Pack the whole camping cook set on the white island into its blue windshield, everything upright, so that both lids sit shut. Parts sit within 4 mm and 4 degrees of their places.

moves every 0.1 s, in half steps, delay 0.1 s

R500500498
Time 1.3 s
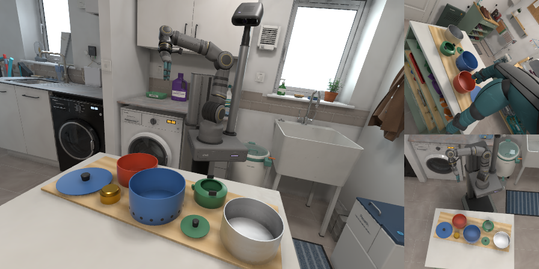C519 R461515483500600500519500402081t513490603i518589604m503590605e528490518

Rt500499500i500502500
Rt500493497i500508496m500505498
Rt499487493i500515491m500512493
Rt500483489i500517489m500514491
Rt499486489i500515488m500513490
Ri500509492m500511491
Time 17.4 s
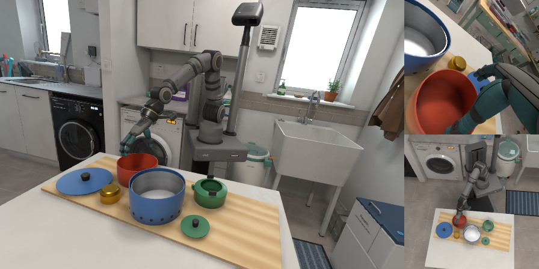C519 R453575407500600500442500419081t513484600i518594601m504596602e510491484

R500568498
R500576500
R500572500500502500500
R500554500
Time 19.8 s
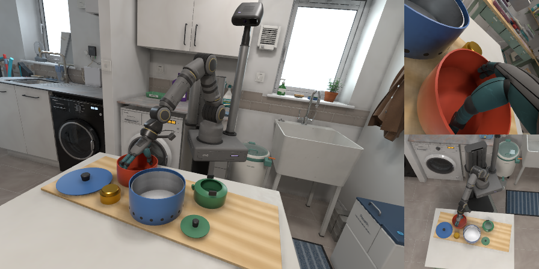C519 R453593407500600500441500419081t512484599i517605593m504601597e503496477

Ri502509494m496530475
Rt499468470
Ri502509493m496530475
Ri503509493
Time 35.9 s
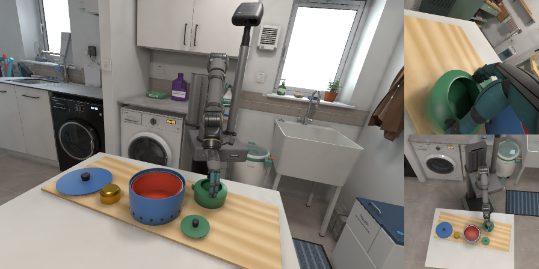C519 R519589386500600500504500400081t512483600i518596600m504595602e517494475

R498416498
R498398498
R492394497
R468408489
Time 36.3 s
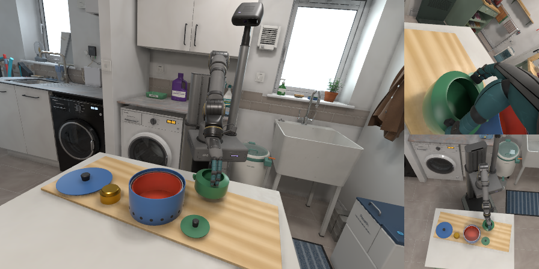C519 R519576386500600500503500400081t512485600i518595600m504595602e519491481

R440430477
R414458466500502498500
R397482461t500511503i499491503m500493501
R389500460500502500500
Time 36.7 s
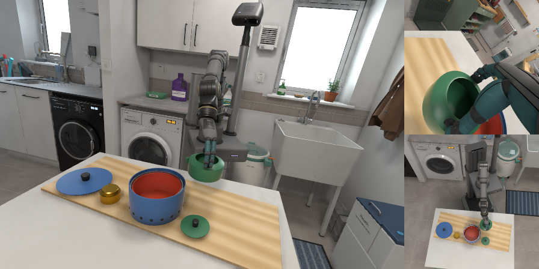C519 R510562383500600500503500400081t513485600i518596600m504595602e517491482

R387508458
R391512459e444534452
R397512463
R419510472
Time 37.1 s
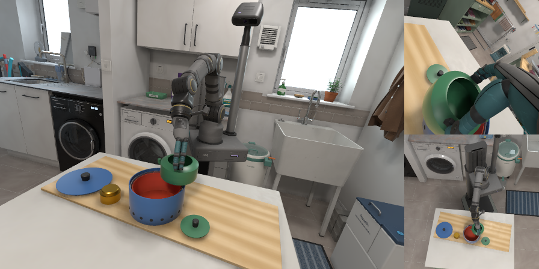C519 R488563374500600500503500400081t513485600i518596600m503595602e506498471

R444506480
R472502490
hold
hold
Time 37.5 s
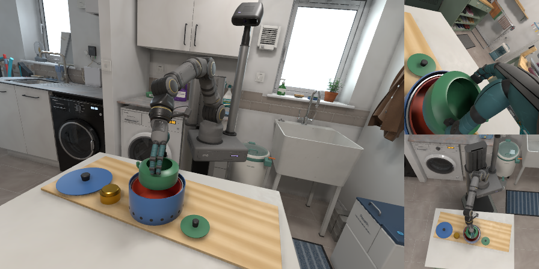C519 R478565371500600500503500400081t513485600i518596600m503595602e502501468

hold
Rt499510503m500493502
hold
hold
R502498500
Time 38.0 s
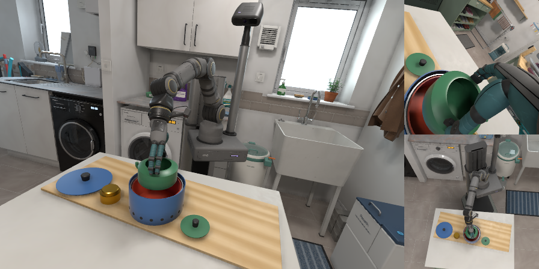C519 R478565371500600500502500400081t513484600i518595600m503595603e502501468

hold
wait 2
R500516500496500501500
R500534502494500501500
R500556502
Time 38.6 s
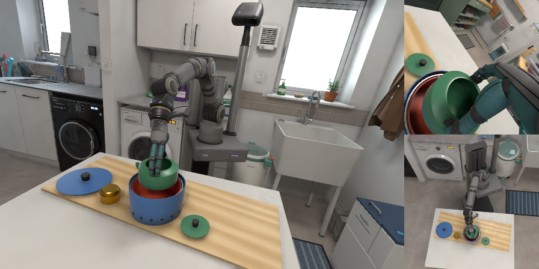C519 R478565371500600499502499400081t513484600i518595600m503595603e502501468

R500570500t498510503i500491504
R500580500
R502578500
R500560500
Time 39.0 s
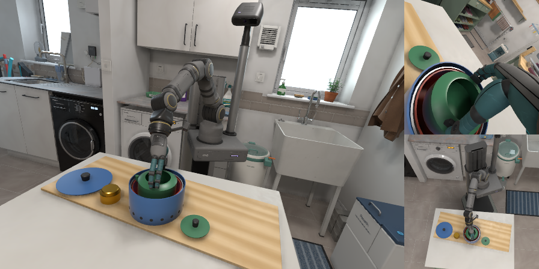C519 R478577371500600497502497400081t512484600i518595601m503595603e500503467

R500540500
R500520500
hold
hold
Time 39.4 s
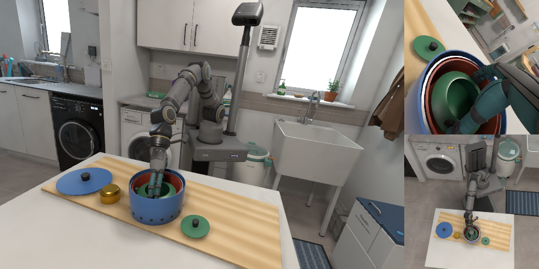C519 R478586371499600497502497400081t511484600i518596601m503595603e498505465

Rt500508502i500493502m500495501
Rt500502501i500498501m500498501
Rt500499500i500501500m500501500
Rt500498499i500501499m500501499
Rt500498499i500501499m500502498
Rt498498499i500501499
Rt497499499
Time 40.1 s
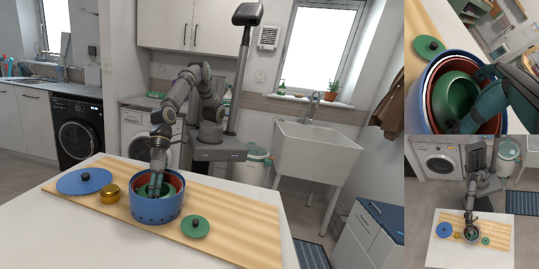C519 R478586371499600497502497400081t511481599i518598599m503597601e498505465

Rt500499499
hold
Rt502500500m500501499
Rt502500500
hold
Ri500499500
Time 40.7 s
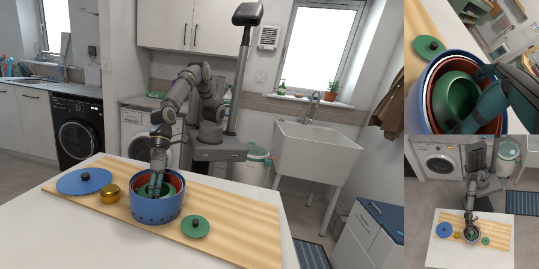C519 R478586371499600497502497400081t512480598i518598599m503599600e498505465

hold
R500498500
R500484500
R500468500500502500500
R492448499500512500500
R482438501500522500500t500502502i500499501m500497502
R466446501500532500500t500505503i500494504m500495503
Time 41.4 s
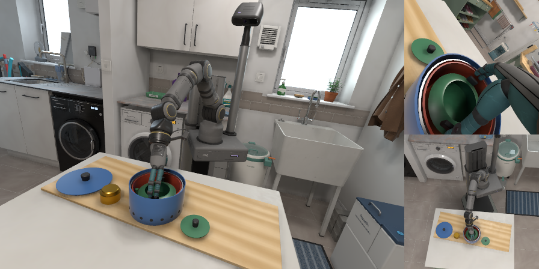C519 R478582371500600497500497400081t512480598i518598599m503599600e500503466

R456462502502538500500i500493505m500495503
R448480504502540500500i500495503m500495503
R446488504502542500500t501503501i500495502m500495502
R446494504500542500500t501504502
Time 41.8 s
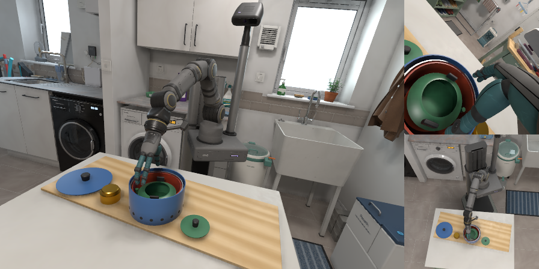C519 R470573372499600498475498403081t512485601i518591604m503592604e505502465

R446498504500542500500t500503501i500498501m500499500
R444500504500542500500t500508502i500497501m500498500
R444502504502542500500t500502501i500503499m500501500
R444502502502542500500t500504501i500499500m500499500
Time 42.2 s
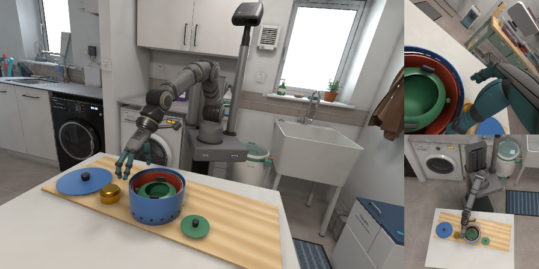C519 R461573373500600499453499412081t513490603i518585605m503590604e507503463

R446502502502542500500t500499500i500504499m500500501
R444502504500542500500t500498500
R444502504500540502500
R448502504500530502500
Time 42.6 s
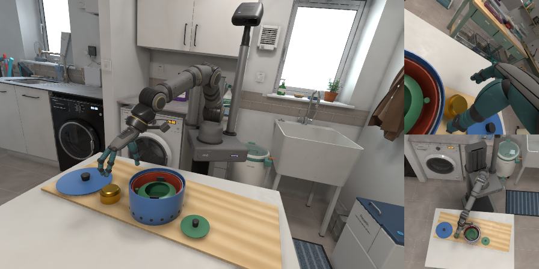C519 R450573373500600500431500427081t513491603i518586605m503590605e508507458

R456502502502518500500
R470500502500508500500
R486500502500504500500
hold
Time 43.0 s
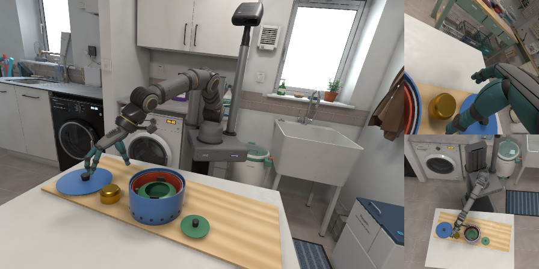C519 R442574374500600500422500438081t513489603i518588605m503590605e506512454

hold
hold
hold
Ri499501499m500494500
Ri498501499m500475496
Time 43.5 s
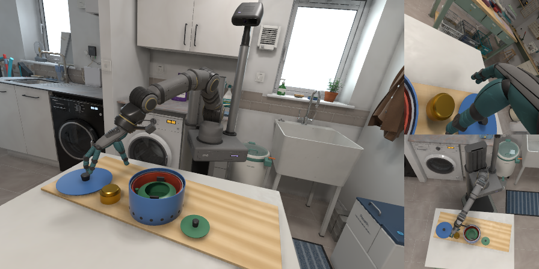C519 R442574374500600500421500439081t513489603i518588605m503588605e507512454

Ri496502499m501455479
Ri496503499m501457465
Ri498503499m500475465
Ri498501499m501492478
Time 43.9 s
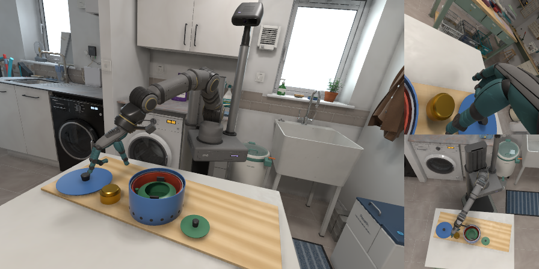C519 R442574374500600500421500439062t513489603i514588604m504540578e507512454

Rm501498491
Rm501500496
R500502500t500503501i500493502m500500498
R500510500t500508501i500489501
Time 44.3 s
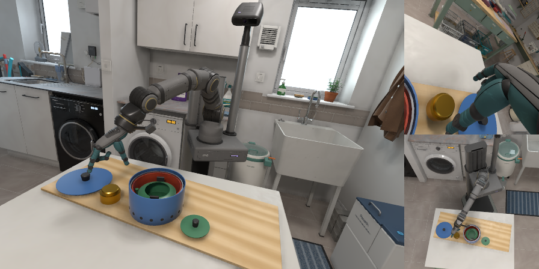C519 R442574374500600500421500439059t513490603i513587604m505537563e507512454

R500524500t500511501i500491501
R500548498t500506500i500495500
R500568498t500504500i500497500
R498576500i500497500
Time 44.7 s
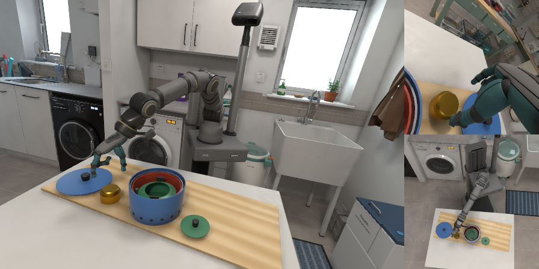C519 R442581374500600500421500439045t513500604i513577605m505537562e506514452

R498570500t500506501i500493501m500500499
R500550500t500501500i500498500m500499500
R500534500t500501500i500501500
Ri500503500m500500501
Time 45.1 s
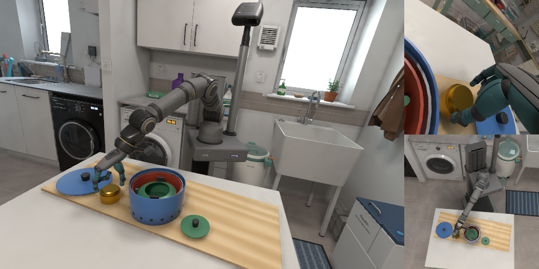C519 R441591374500600500421500439039t513503605i513573605m505536562e506517450

R500506500i500502500
hold
Rt500501500i500498500
Rt500507500i500492500
Rt500510500i500489500
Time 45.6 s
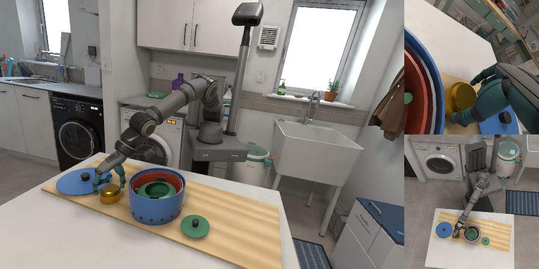C519 R442593374500600500421500439039t513503605i513574605m505537563e505518450

Rt500510500i500489500
R500500500t500509500i500495500
Rt500498500i500498500
Rt501502499i501494499m500500498
Rt500506499i501491498m500500497
Ri501492499
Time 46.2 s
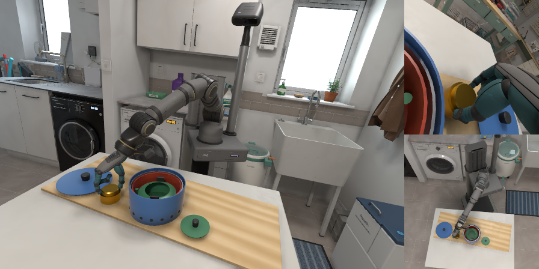C519 R441593374500600500421500439029t513509604i513564605m505537560e505517450

Rt500509499i500491499m500500497
hold
Ri501491499m500500497
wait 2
R500488500m500500497
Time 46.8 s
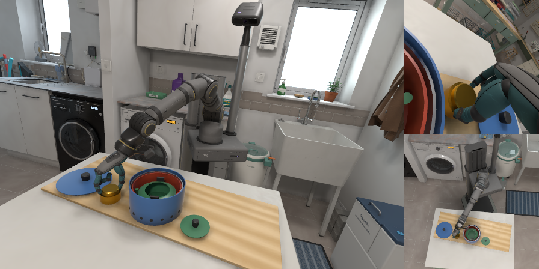C519 R442593374500600500421500439029t513509604i513565605m505537557e505517450

R500472500
R500442500
R502416500m500501498
R508394499
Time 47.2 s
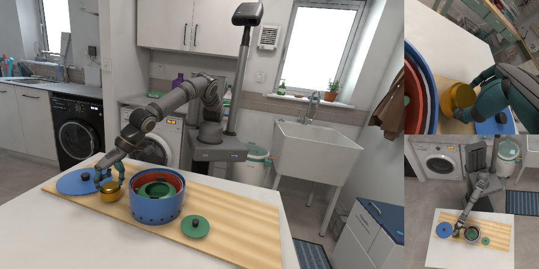C519 R442586374500600500421500439029t513509604i513564605m505537554e506514452

R522390497500502500500
R550406495
R582430492
R604460491500502500500
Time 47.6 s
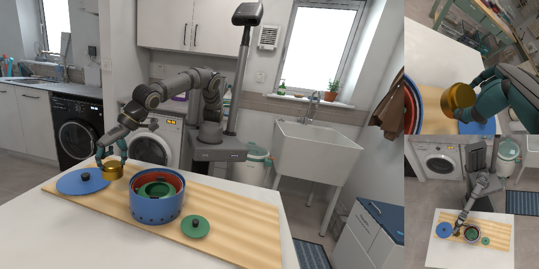C519 R447568373500600500421500439029t513509604i513564605m505538553e511508456

R616486491
R614506491502502500500
R608514490502502500500
R584514492
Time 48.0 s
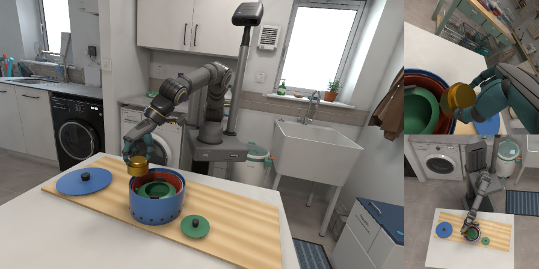C519 R465566372500600500420500440029t513509604i513564605m505538553e520504458

R558512496
R528506498
hold
R502500500
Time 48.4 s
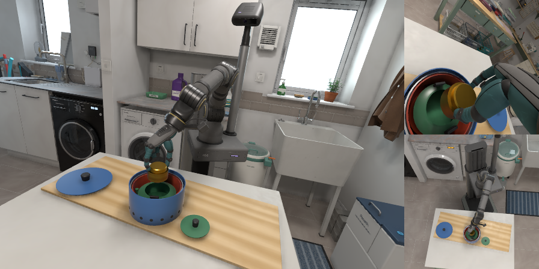C519 R478568371500600500420500441029t513509604i513564605m505538553e526504459

hold
hold
R500512498505500503500
R499528496511500504500
R499550496511500504500
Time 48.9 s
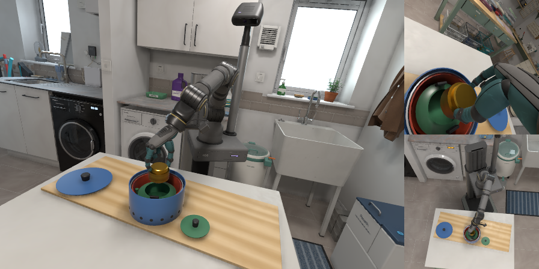C519 R478568371500600501420500441029t513509604i513564605m505538553e527504459

R500562498
R500568500
R500566500
R500552500
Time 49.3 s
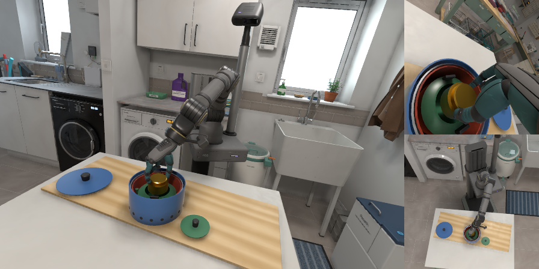C519 R478580371498600506420501441029t513509604i513564605m505538553e528509454

R500534500
R500518502
Rt501508500
hold
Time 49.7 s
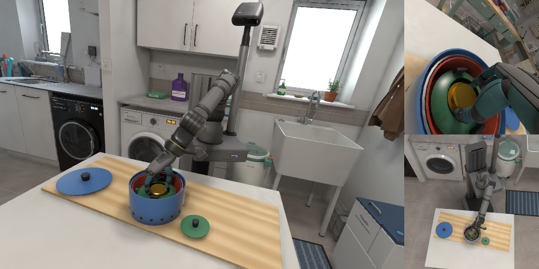C519 R478587371498600506420501441029t513509604i513564605m505538553e528511453

hold
Rt501506500i500493499
Rt500502500i500498500
Rt500499500i500501500
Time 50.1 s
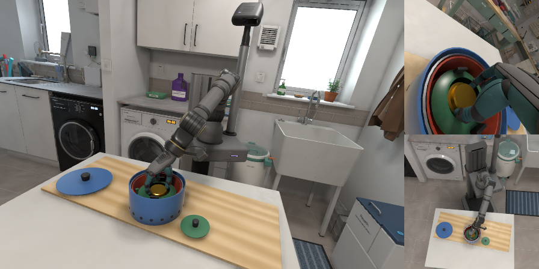C519 R478587371498600506420501441029t513509605i513564605m505538553e528511453

Rt500499500
Rt500498500i501502500
Rt500497500i500503500
Rt500496500i500504500
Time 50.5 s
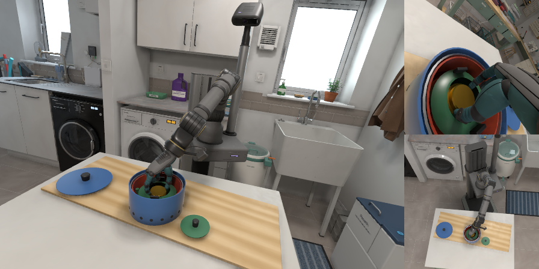C519 R478587371497600505420501441031t513508605i513566605m505538553e528511453

Rt500495500i500504500
Ri500505500
Rt500494499
Rt500493499i500506500
hold
Rt499492500i499507500
Rt499491499
Rt499490499i499508499
Ri500509499
Rt500489499
Rt500489499i500510500
Ri500511500
Rt500488499
Rt499494500i499502501m500499510
Rt499503500i499497500
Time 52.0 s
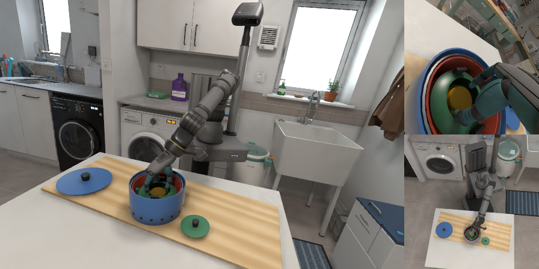C519 R478587371497600505420501441032t513507604i513566605m505538553e528511453

Rt500508500i500496500
Rt500505500i500499500
Ri500494500m500500499
Rt501506500i501490499m500500497
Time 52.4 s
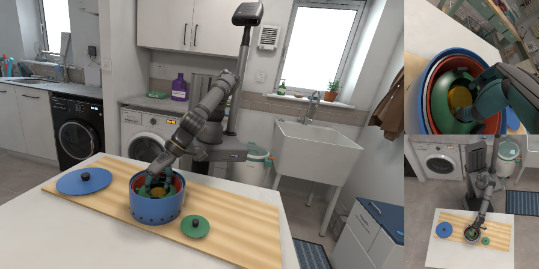C519 R478587371498600506420501441025t513512604i513563605m505537563e528511453

Rt500504500i500499500m500500501
Rt500504500i500499500m500500501
R498496498i499504500
R498484498t500501500
